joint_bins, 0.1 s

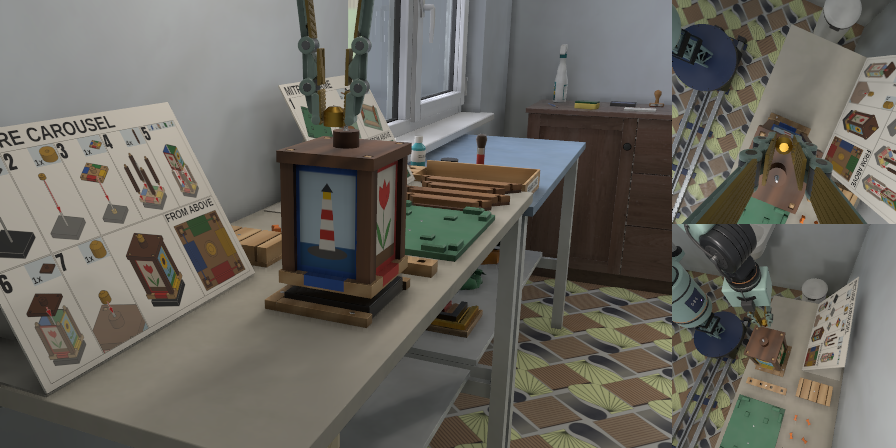R joints 13 28 110 1 42 -119, 710 -146 286, 0 2 -100, 97 26 0, 27. Torso joints 144. Camera 329 661 384, 41 -87 -27, -91 -43 0

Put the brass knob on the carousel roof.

132 129 124 128 132 124 22 128
